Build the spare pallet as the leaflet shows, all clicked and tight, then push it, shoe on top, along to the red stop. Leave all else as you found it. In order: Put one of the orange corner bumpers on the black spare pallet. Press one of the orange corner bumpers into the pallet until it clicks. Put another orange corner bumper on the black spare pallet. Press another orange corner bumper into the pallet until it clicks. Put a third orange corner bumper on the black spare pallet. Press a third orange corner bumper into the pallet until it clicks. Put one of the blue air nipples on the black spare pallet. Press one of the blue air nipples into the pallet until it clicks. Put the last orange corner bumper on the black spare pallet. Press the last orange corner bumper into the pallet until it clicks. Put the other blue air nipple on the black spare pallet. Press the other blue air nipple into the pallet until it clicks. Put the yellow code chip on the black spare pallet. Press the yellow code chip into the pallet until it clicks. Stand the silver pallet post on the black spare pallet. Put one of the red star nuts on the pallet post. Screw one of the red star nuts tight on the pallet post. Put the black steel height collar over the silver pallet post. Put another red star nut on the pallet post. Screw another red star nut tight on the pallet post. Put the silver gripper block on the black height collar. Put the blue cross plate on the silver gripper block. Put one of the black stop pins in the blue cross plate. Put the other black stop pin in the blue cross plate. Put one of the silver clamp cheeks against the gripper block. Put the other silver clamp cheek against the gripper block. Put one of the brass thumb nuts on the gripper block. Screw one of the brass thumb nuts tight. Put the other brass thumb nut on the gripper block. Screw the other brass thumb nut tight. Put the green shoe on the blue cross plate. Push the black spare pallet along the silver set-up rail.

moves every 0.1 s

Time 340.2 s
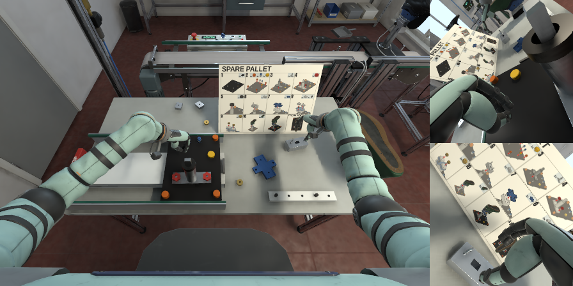C556 R587655372500600500477500597057t513504605i518574605m504574605e587608277 L468650348500600500413500450000t511469601i522458605m504458605e403604280 E500554

R500499499 Lt503480492i496510496m499511494
Lt505470483i494516492m498516489
Lt504477487i495512494m498512491
R501498498 Lt502485492i497507497m497508495
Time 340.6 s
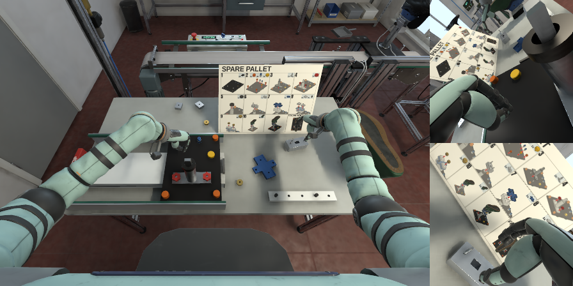C556 R587655371500600500477500597057t513504605i518574605m504574605e586608277 L468650348500600500413500450000t512463600i519462604m506461604e403604280 E500554

Lt501492496i500503499m497504498
Lt500500499i501500500m498501500
Lt499507502i500495502m498498502
hold
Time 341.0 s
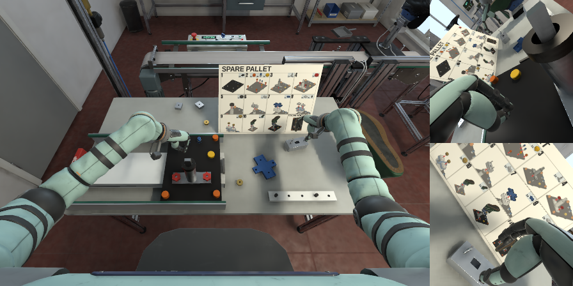C556 R587655371500600500477500597057t513504605i518574605m504574605e587608277 L468650348500600500413500450000t512466601i521460605m504459605e403604280 E500554

R500500499i500501500m500501500 Li500498501
R500504499 Lt501495499i499503499m500503498
R499508499 Lt503480491i496511495m499510493
R499510499 Lt505469482i494516491m499516488
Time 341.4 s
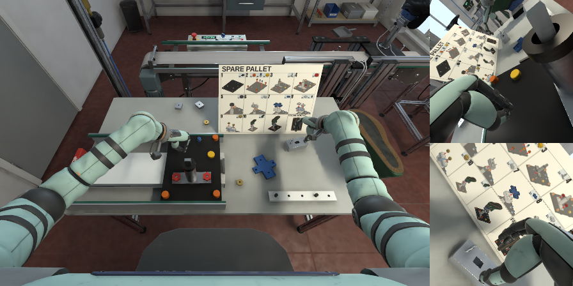C556 R587658371500600500477500597058t513504605i518575605m504575605e586608277 L468650348500600500413500450000t513464601i520462604m506461604e403604280 E500554

R499508499 Lt504476486i495512493m498512491
R500504499 Lt502484492i497507497m497507496
Lt501492496i500503499m498504498
Lt499500499i500499500m498500500
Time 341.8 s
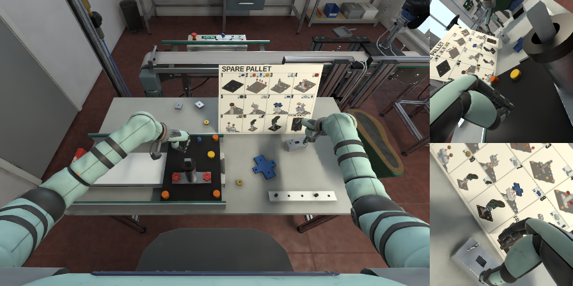C556 R587660371500600500477500597058t513504605i518575605m504575605e586608277 L468650348500600500413500450000t513463600i521462604m505461604e403604280 E500554

Lt498507501i500496501m498497502
R499500498500499499500
R499508498
R499516498500499500500
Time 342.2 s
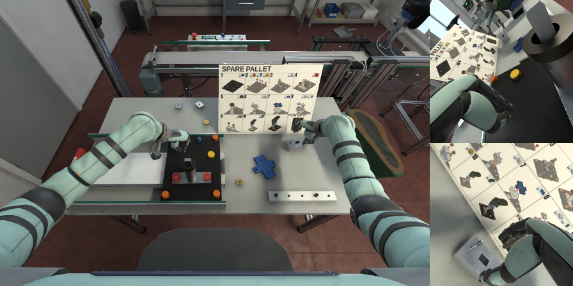C556 R587663371501600500476500597058t513504605i518575605m504575605e585608277 L468650348500600500413500450000t511469601i520461604m504458606e403604280 E500554

R499520498501499500500 Lt502487495i499504498m499507495
R500520499501499500500 Lt504474488i497510495m499513491
R500518499 Lt505470483i496512493m499515489
R500514499 Lt504481490i498508496m500509495
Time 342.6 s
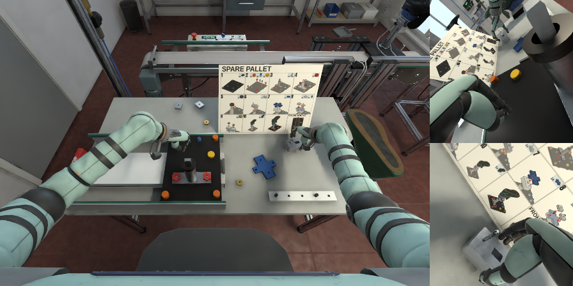C556 R587672371500600500475500597058t513504605i518575605m504575605e583608279 L468650348500600500413500450000t510463600i516464603m504461603e403604280 E500554

R499506499 Lt503488494i502503498m499506497
R499500499 Lt502496498i503499501m498502500
Lt500504500i504496501m499498501
Rt500503500i500495500m500497500 Lt500508502i503494502m502497502
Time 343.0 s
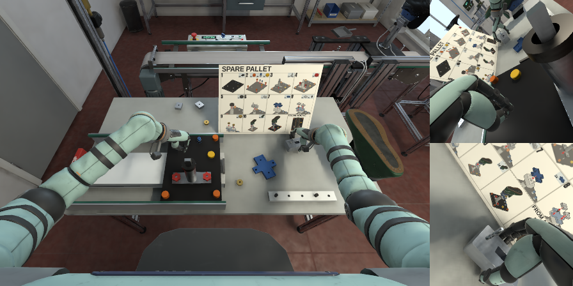C556 R587674371500600500475500597058t513504605i518575605m504575605e583608280 L468650348500600500413500450000t511464600i520461604m503460604e403604280 E500554

Rt500505500i500494500m500495500
Ri500494500 Li501498501
Rt500504500i500494500m500495500 Lt501488496i497507498m500507496
Rt500504500i500495500m500495500 Lt504474487i495514493m499513491
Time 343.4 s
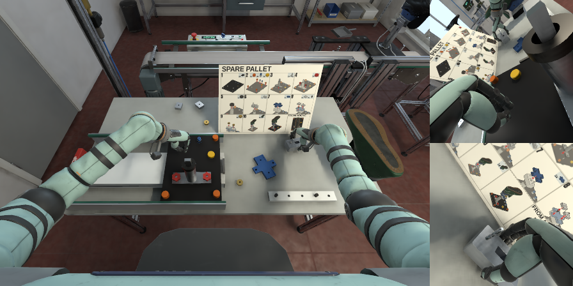C556 R587674371500600500475500597048t513508605i518568605m504570605e583608280 L468650348500600500413500450000t511468601i522458605m504459605e403604280 E500554

Rt500504500i500495500m500495500 Lt505470483i494516491m499515489
Rt500504500i500495500m500495500 Lt504478488i497512494m499512492
Rt499500500i500501500m500495500 Lt502485492i501509496m498508495
Rt500499500i500501500m500495500 Lt501493496i502505499m498504498
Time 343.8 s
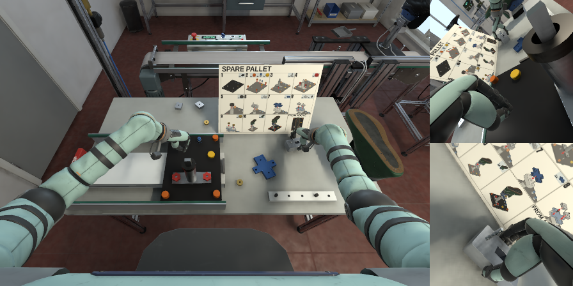C556 R587674371500600500475500597042t513510605i518565605m504565605e583608280 L468650348500600500413500450000t513463600i520462604m506461604e403604280 E500554

Rt500506500i500496500m500499500 Lt499501499i502500500m498500500
Rt501515498i500490499m500497499 Lt498508502i501495502m498497502
Rt502524495i500486497m500495498 Lt499508502
Rm500494498 Li500497501
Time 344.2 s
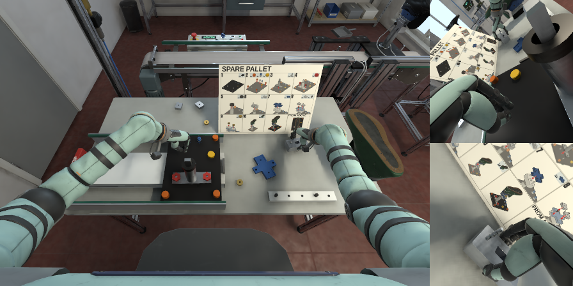C556 R587674371500600500475500597038t513513605i518564605m504564605e583608280 L468650348500600500413500450000t511469601i521457606m504458606e403604280 E500554

Rt501523495i499485497m500492498 Lt501495498i499503499m500503498
Lt503480491i496511495m499511493
Lt505469483i494517491m499516489
Lt504474485i495514492
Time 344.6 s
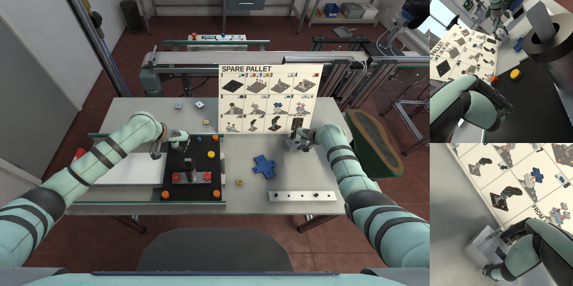C556 R587674371500600500475500597038t513513605i517564605m504564605e583608280 L468650348500600500413500450000t512463600i519463604m506461604e403604280 E500554

Lt502481490i497508496m497509494
Lt501489494i499504498m498506496
Lt500497498i502501500m498502499
R500497500 Lt500505501i504498501m499498501
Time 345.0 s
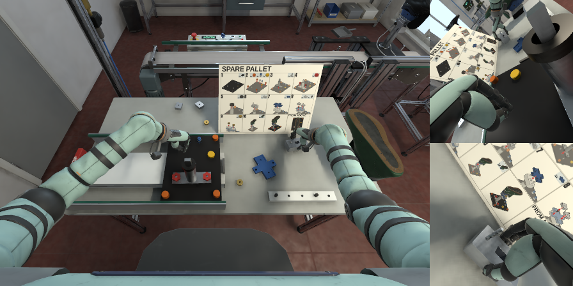C556 R587674371500600500475500597038t513513605i517564605m504564605e583608280 L468650348500600500413500450000t511463599i520461605m502461604e403604280 E500554

Lt500508502i502497501m502497502
Lt499507502i501497501
Li500499500
R499497498 Lt501488495i498506497m499507496
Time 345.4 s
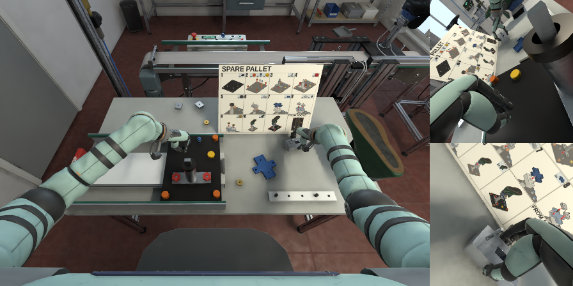C556 R587674371500600500475500597038t513513605i517564605m504564605e583607280 L468650348500600500413500450000t511470601i520460605m504458605e403604280 E500554

L492498499t504474487i496513493m499513491
L481496499t505470483i496513492m499515489
L468495499t504481490i498508495m500509494
L457495499t502489495i501505498m500506497
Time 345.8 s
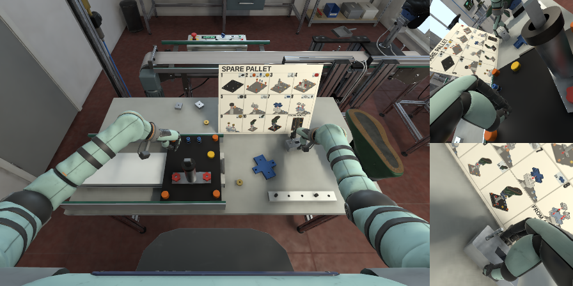C556 R587674371500600500475500597038t513513605i517564605m504564605e583608280 L460649348500600500413500450000t511463600i517463603m505461603e398602278 E500554

L451496499t501497498i502500500m498502499
L450497499t500505500i503497501m498499501
L458500500t499508501i501495502m499497502
L470505499
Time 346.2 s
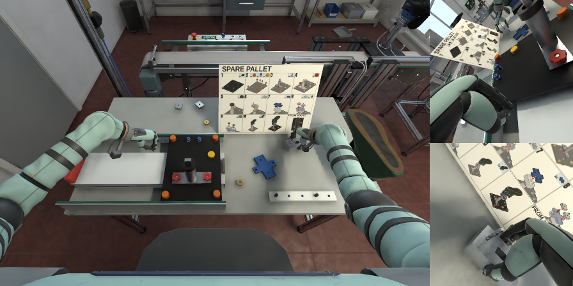C556 R587673371500600500475500597038t513513605i517564605m504564605e583608280 L438649349500600500413501450000t512468600i521458605m504459605e388597273 E500554

L483504499i501499501
L494501499t501488496i498508497m499507496
Lt504474488i495515493m498514491
Lt505470484i494516491m499516489
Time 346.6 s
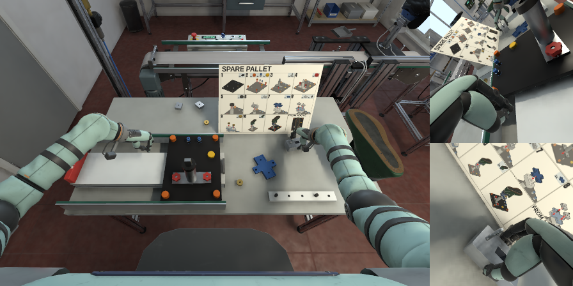C556 R587674371500600500475500597038t513513605i517564605m504564605e583608280 L435650349500600500413500450000t512462599i519462604m504461604e387597272 E500554

Lt503479489i496511494m499511492
Lt502486493i499508496m498507495
Lt500494497i501504499m498503498
L501498499t499501500i501499501m498500501
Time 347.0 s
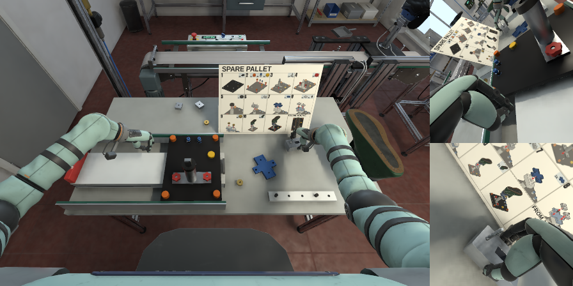C556 R587674371500600500475500597038t513513605i517564605m504564605e583608280 L435650349500600500413500450000t513462599i521462604m505461603e387597272 E500554

Lt497508502i500495502m498497503
Li500496501m500497502
hold
Lt500496499i499503499m500503498
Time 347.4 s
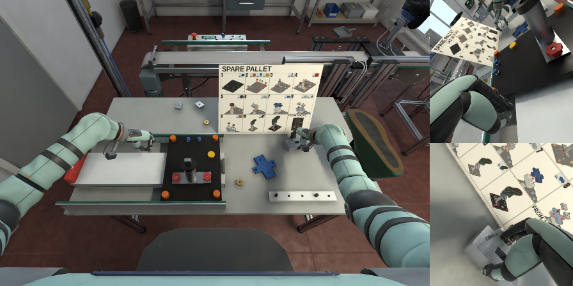C556 R587674371500600500475500597038t513513605i517564605m504564605e583608280 L435650349500600500413500450000t511469601i520460605m504459605e387597272 E500554

R500495499 Lt503480491i497509496m499510493
R500486499 Lt505469483i495514492m499516489
R500478499 Lt504476487i496510494m498512491
R500476498 Lt503485492i498504498m497508495
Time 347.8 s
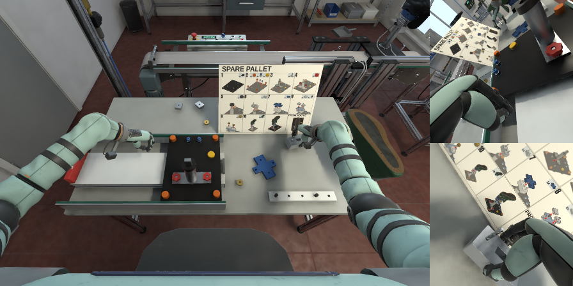C556 R587669371500600501475500597038t513513605i517564605m504564605e584608278 L435650349500600500413500450000t511463600i518464603m506461604e387597272 E500554

R500478498 Lt502493496i501501500m498504498
R500486499 Lt502501499i502498501m498501500
Lt500508502i501495502m498498502
hold
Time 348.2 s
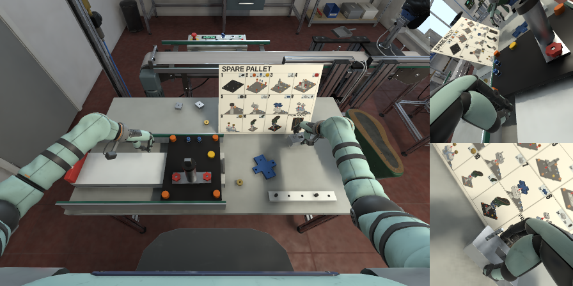C556 R587664371500600500475500597038t513513605i517564605m504564605e586608277 L435650349500600500413500450000t512466601i521461605m504459605e387597272 E500554

Lt500506501
Lt501493498i499503499m499504498
R496495500 Lt503478491i496511495m499511493
R486489503 Lt505469483i494516491m498516488
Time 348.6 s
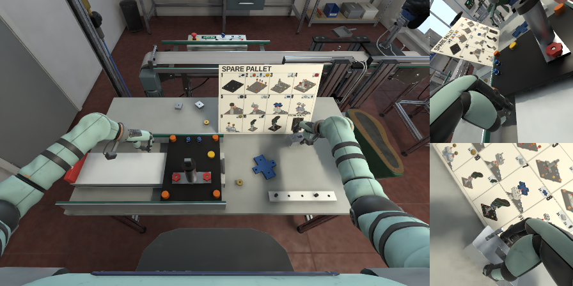C556 R585663371500600500475500597038t513513605i517564605m504564605e585608277 L435650349500600500413500450000t513463600i521462604m505461604e387597272 E500554

R473482506e494499506 Lt504477488i495511494m499511492
R459475508500499500500e494498507 Lt501486492i497506497m498507495
R446467508e493497510 Lt500494496i499504498m498503498
R434461504e492496512 Lt499502499i501500500m498500500
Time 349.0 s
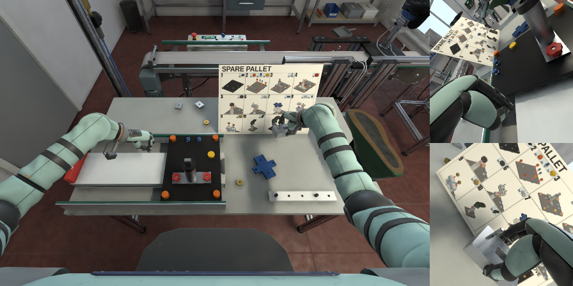C556 R569653375501600500474500597038t512513605i517564605m504564605e582608280 L435650349500600500413500450000t514462600i521462604m505461603e387597272 E500554

R424455498e491493515 Lt498509502i500496502m499497502
R417451489e489490518
R415451478499501501500e488488521
R418453468499503501500e488485523 Lt500496499i499503499m500503498
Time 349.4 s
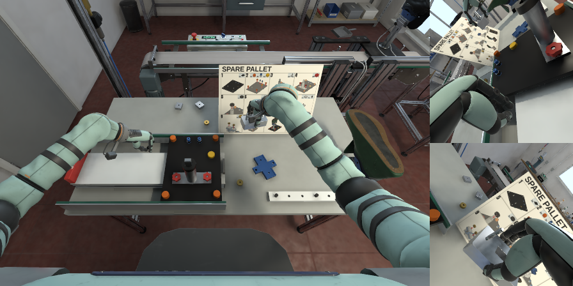C556 R529631369501600500476500597038t512513605i517564605m504564605e578605287 L435650349500600500413500450000t512470601i521458606m504459605e388597272 E500554

R425457459499505501500e486483525 Lt503480492i496511495m499510494
R436462453499506501500e485481525 Lt505469483i494517491m499515489
R447468451499507501500e484479524 Lt504476487i495512494m498512492
R458474452499507500500e483478522 Lt501484492i497506497m497508495
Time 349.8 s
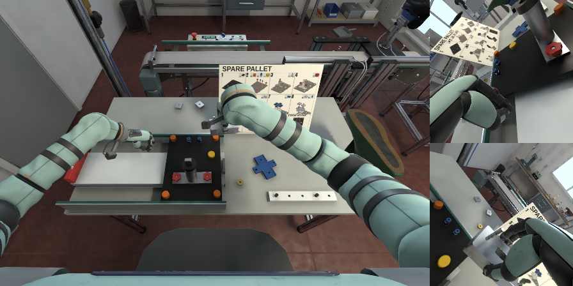C556 R504618351500600501485499599038t512513605i517564605m504564605e572597297 L435650349500600500413500450000t513463600i519462604m506461603e388597272 E500554

R468478455499507500500e483479520 Lt501492496i500503499m498504498
R477482458499506500500e485480518 Lt499500499i501500500m498500500
R484485463499505500500e487481516 Lt498507502i500496502m498497502
R489487470499504500500e488482513 Lt499507502
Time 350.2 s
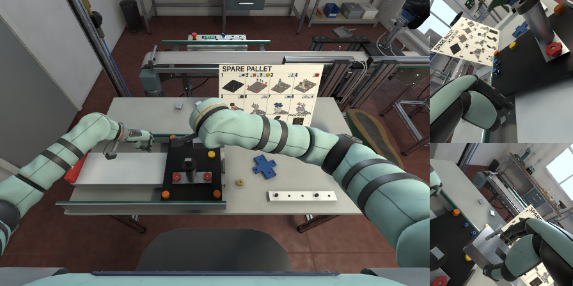C556 R492610332500600501495499600038t512513605i517564605m504564605e566589304 L436650349500600500413500450000t512466601i521459605m504460605e388597272 E500554

R493490476499503500500e490485510
R495492482e493488507 Lt501495498i499503499m500503498
R498494488t503523495m500492498e495492505 Lt503480491i497509495m500510493
R500496494 Lt505470483i495515492m499516489
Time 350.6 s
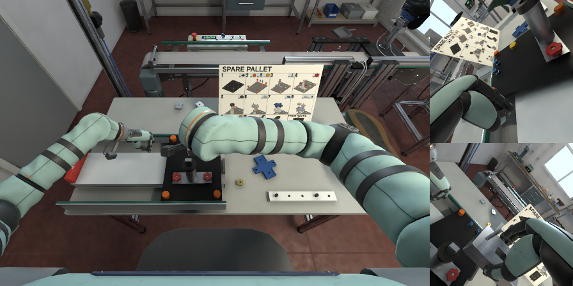C556 R490608325500600500497500600038t513513605i517564605m504564605e563584308 L436650349500600500413500450000t513463600i521463604m505461603e388597272 E500554

Lt504476487i495511494m499512492
Lt502485492i497505497m498508495
Lt500493497i500503499m498504498
Lt499501499i501500500m498500500
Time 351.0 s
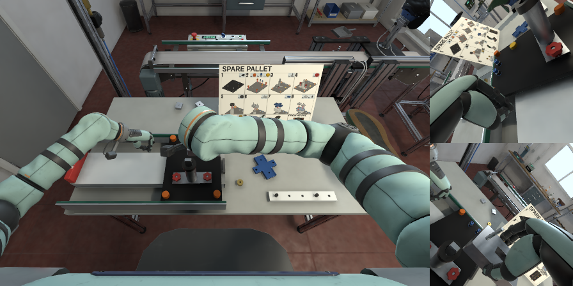C556 R490608325500600500497500600038t513513605i517564605m504564605e562583308 L436650349500600500413500450000t513462600i521461604m504461604e388597272 E500554

Lt498508502i501496502m499497502
Lt499508502
R502498498 Li500498501
Lt500495499i499503499m500503499
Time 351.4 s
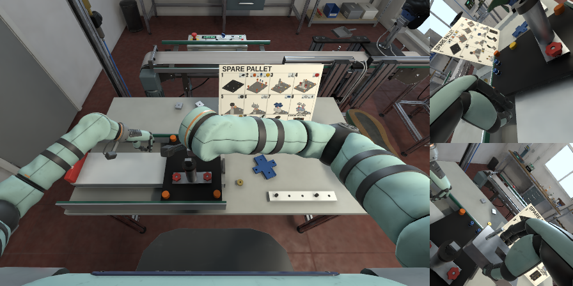C556 R490608325500600500497500600038t513513605i517564605m504564605e563584308 L436650349500600500413500450000t512469602i521458606m504458605e388597272 E500554

Lt503480491i496511495m499510493
Lt505469483i494517491m498516489
Lt504476487i495511494m498513491
R500499498t501523495 Lt502485492i497505497m497508495
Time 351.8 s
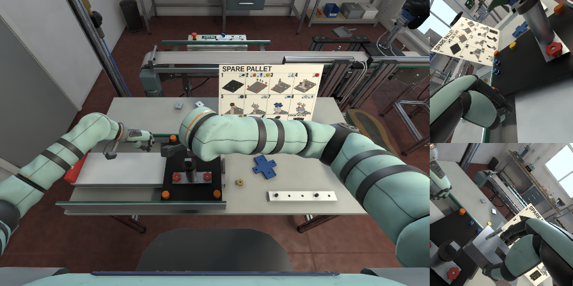C556 R490608325500600500497500600038t513513605i517564605m504564605e563584308 L436650349500600500413500450000t512463601i519463604m506461604e388597272 E500554

R493504498 Lt501493496i500503499m498505498
R485509499 Lt500501499i501499501m498501500
R478514499500501500500 Lt499507501i501496501m498498501
R475516498
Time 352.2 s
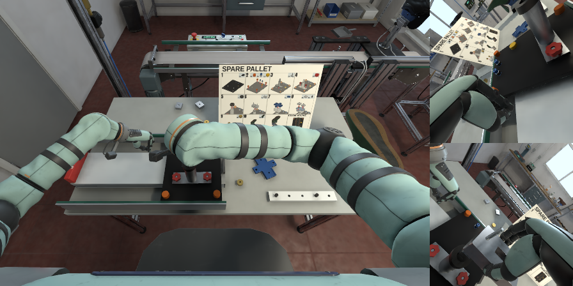C556 R482614325500600500498500600038t513513605i517564605m504564605e556586307 L435650349500600500413500450000t512466601i520461605m504460605e388597272 E500554

R479514498 Lm500498501
R486509498 Lt500503501
R494503498 Lt502487495i499504498m499507496
Lt504474487i496511494m499513491
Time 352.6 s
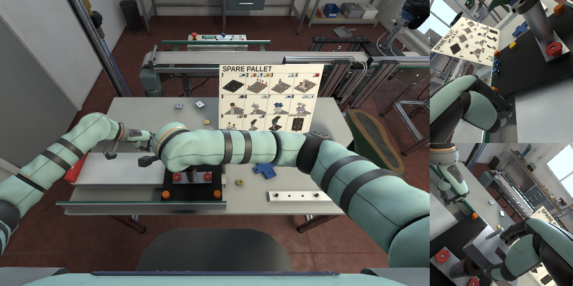C556 R477618325501600500498500600038t513513605i517564605m504564605e551588305 L436650349500600500413500450000t512466600i520463604m503461604e388597272 E500554

Lt505470483i496512493m499515489
Lt504481490i497508495m500509494
R501499499 Lt502490495i500506498m500506497
R500503499500498500500 Lt500497498i502502500m499501500
